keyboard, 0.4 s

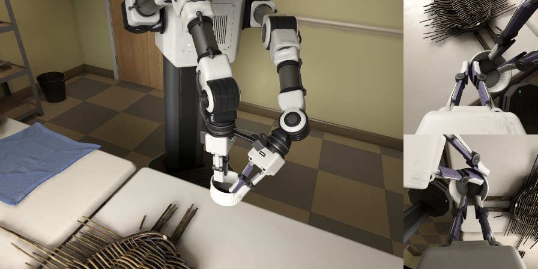R 71 483 547, 8 100 0, -41 4 -91, 15. L 114 511 511, -62 67 -41, -55 0 83, 7. Camera 628, 3 56 83, 100 -4 0

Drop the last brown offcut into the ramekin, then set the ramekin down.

R> a50 r4 s10 e15 j1 z3 L> x7
